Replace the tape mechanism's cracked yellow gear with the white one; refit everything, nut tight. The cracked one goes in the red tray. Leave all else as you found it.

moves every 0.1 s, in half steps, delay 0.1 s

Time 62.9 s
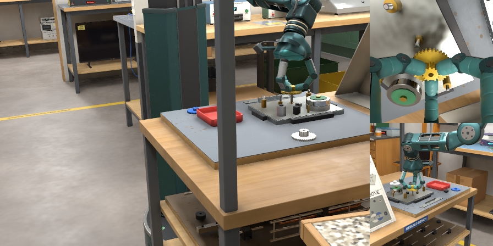C518 R569586573500600500567500575015t500483635i514508636m487507636e545514640

R424490475502520501500
R409502469500522500500
R405510468500522500500
R404514465499522502500
R404514465499522502500t500508495i487492491m512493490
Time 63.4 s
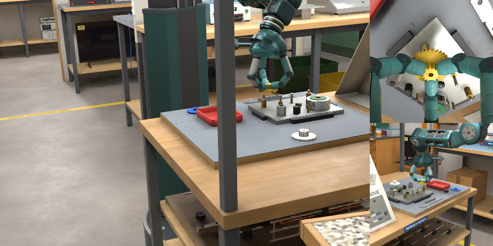C518 R550584566501600500580499560015t500483635i514508636m487507636e539515637

R406512466499522502500t500510494i486491489m514492488
R409514469499522502500t500511493i485490488m515491487
R422518474499520502500i485490488
R441520481500518500500i485490488
R468514488i485490488
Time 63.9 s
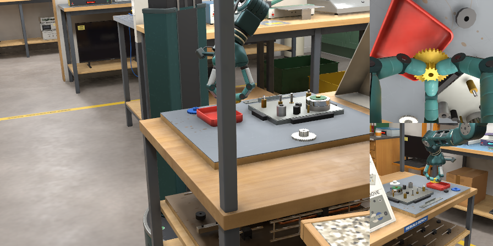C518 R525588557500600501590500543015t500484635i514508636m487507636e532511627

R491504497499504502500
Rt500509494i486491490m513492489
Rt500507495i489493492m510494491
Ri489493492
Ri489493492
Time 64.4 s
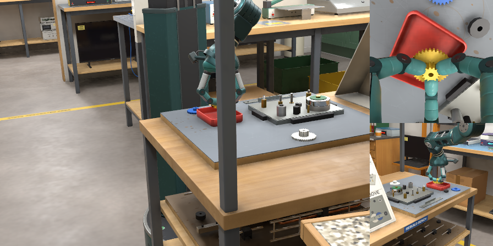C518 R521590556500600500592500538015t500484635i514508636m487507636e531510624

R500510500t500507496i489493492
R497530501
R497538501
R499530502t500508495i489492491m511493491
R500516500t500509494i487491489m513492489
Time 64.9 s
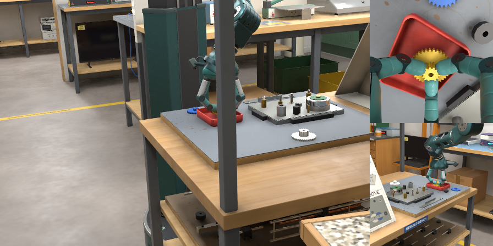C518 R520595556500600501592500538015t500484635i514508636m487507636e531508622

Rt500508495i488492491m512493491
R500500500498502499500t500507496i490493492m510494492
Ri490493492
R502500501500500500500i490492492
Rt500504498i494496496m506497496
